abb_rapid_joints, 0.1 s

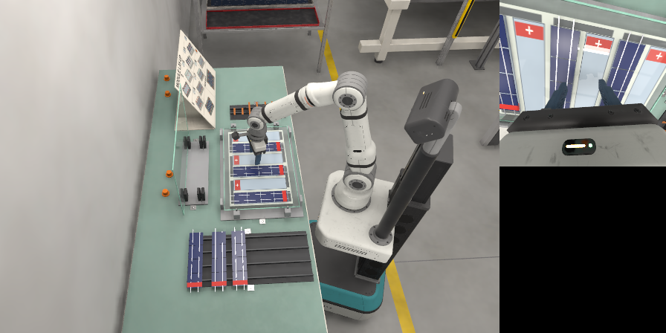R joints 1 12 120 1 45 -38, 488 -7 72, 5 1 -100, 58 -81 2, 60. Torso joints 425. Base. Camera 203 972 1322, 18 -58 -79, -95 -30 0
MoveAbsJ [1.4,11.6,120.4,1.2,45.3,-37.6], vmax, fine, tool0;
g_MoveTo 60.4;
Set_torso [424.7];
Set_base [0.0,0.0,0.0];

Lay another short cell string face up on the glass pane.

MoveAbsJ [-6.2,10.9,121.5,1.3,45.1,-39.7], vmax, fine, tool0;
Set_base [0.2,0.0,0.0];
